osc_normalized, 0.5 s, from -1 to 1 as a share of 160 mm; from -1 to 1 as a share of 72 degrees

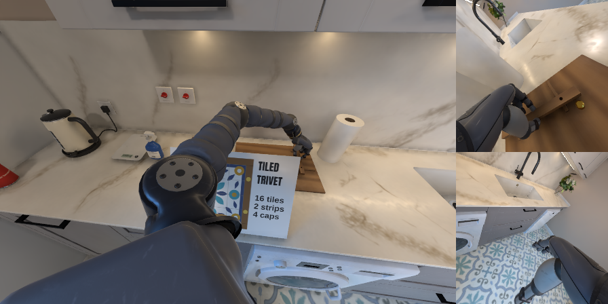R 425 -438 278, 0 0 -100, 100 0 0, 96, tips 15 -12 123, 21 106 124, 4 106 125, -13 107 122, -28 104 102. L 656 439 34, 0 0 -100, -86 51 0, 6, tips 15 -31 123, 16 -60 125, 6 -44 71, -10 -40 64, -21 -40 57. Base. Head 66 43. Camera 84 76 598, 30 67 -68, 91 -41 0

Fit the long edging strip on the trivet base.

[0.000, 0.000, 0.000, 0.000, 0.000, 0.000, -1.00, 0.000, 0.000, 0.000, 0.000, 0.000, 0.000, 0.000, 0.000, 0.000, 0.000, 0.000, 0.000, 0.000, 0.000, 0.000, -0.398, 0.123, 0.192, -0.004, 0.002, -0.182, 1.00, 0.000, 0.000, 0.000, -0.004, 0.009, 0.000, 0.001, -0.002, -0.027, 0.001, 0.000, -0.026, -0.001, -0.008, -0.013, 0.000, 0.000, 0.000, 0.000, 0.000]
